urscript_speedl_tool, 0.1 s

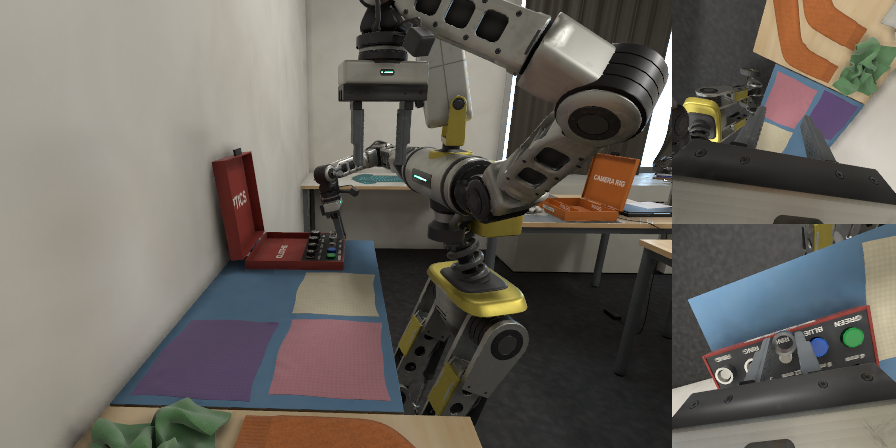R 18 386 1206, 25 97 -4, -13 0 -99, 31. L 61 54 522, 0 100 0, -99 0 -14, 50. Base. Camera 466, 0 28 96, 100 0 0

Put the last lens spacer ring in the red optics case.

speedl(in_tool([-0.090, -0.022, -0.027, 0.00, 0.00, 0.00]), a=5) # right
rq_move(196) # right
speedl(in_tool([0.000, 0.000, 0.000, 0.00, 0.00, 0.00]), a=5) # left
rq_move(140) # left
set_base([0.000, 0.000, 0.00])
